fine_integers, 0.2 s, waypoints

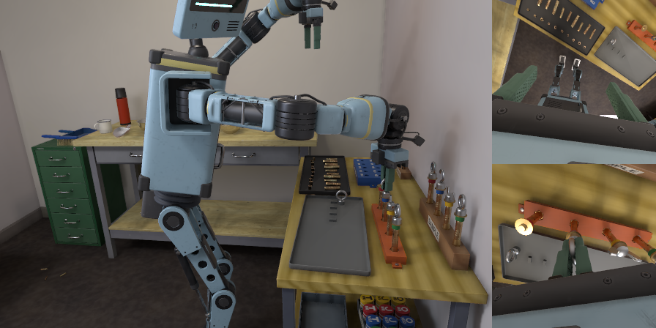R 566 -378 134, 1 0 -100, 16 -99 0, 7. L 454 27 535, 1 0 -100, 0 -100 0, 110. Base. Camera 71 -1334 558, 8 95 -31, 99 -10 -6
56569,-37757,13401,31278,2597,116,678,45365,2654,53545,-31393,-10,-116,11000,0,0,0

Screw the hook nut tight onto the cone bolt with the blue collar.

56408,-37747,13464,29445,-10968,45,45,45301,2566,53657,-31462,1,-315,11000,-6,12,-1
